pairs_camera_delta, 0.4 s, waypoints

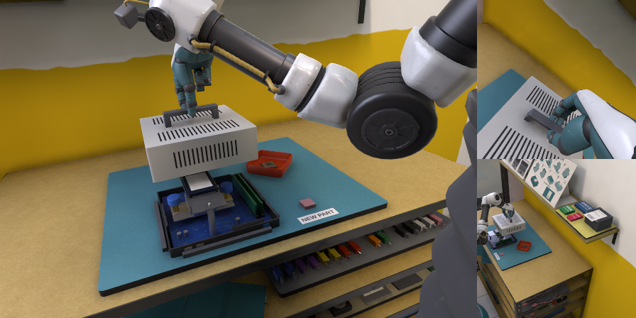R -97 -102 586, 6 90 43, -35 -38 86, 11, tips 15 33 124, 23 59 125, 6 59 125, -10 43 56, -22 42 51. Base. Camera 356, -7 -90 -42

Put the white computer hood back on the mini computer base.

position x=+32 y=+35 z=-68 rotation rx=-0.3 ry=+0.1 rz=-0.2 grip=-11 thumb thumb_x=+2 thumb_y=+20 thumb_z=-7 index index_x=-1 index_y=-10 index_z=-4 middle middle_x=+0 middle_y=-9 middle_z=-4 ring ring_x=+0 ring_y=+0 ring_z=+0 little little_x=+0 little_y=+0 little_z=+0 | base forward=+0 left=+0 turn_left=+0.0
